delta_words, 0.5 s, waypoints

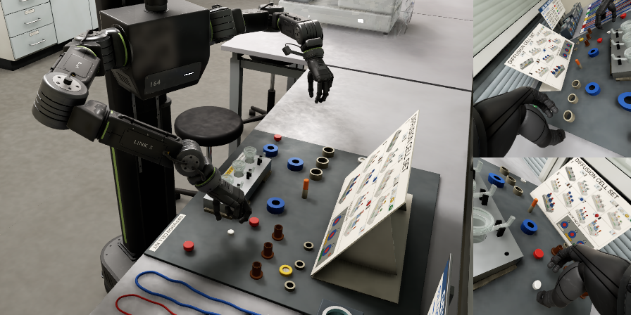R 4 739 883, 0 100 0, 100 0 -4, 42, tips 13 12 105, 20 66 106, 5 66 105, -8 34 55, -18 33 50. L 263 622 1335, 0 100 0, -42 0 91, 28, tips 12 -19 104, 20 -59 105, 5 -60 105, -9 -34 55, -18 -32 50. Base. Camera 1602, 1 54 84, 100 -3 0

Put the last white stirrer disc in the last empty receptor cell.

R right 1 down 27 near 3 tipaway 0 close 13t500508500i500493500m500493500r500500500l501500500 L right 1 tipaway 0 open 1t500500500r500500500l500500500 B500500500
